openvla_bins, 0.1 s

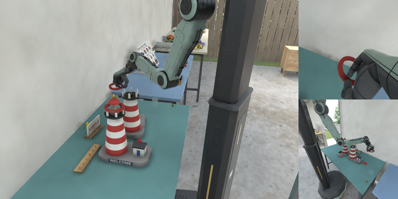R -199 -81 1635, -2 90 43, -85 -24 46, 1, tips 23 41 129, 25 67 131, 8 54 77, -14 52 68. Base. Camera 810, 1 -91 -42

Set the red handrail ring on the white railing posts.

136 124 110 128 121 126 1 128 128 128 128 127 128 128 128 127 128 128 128 128 128 128
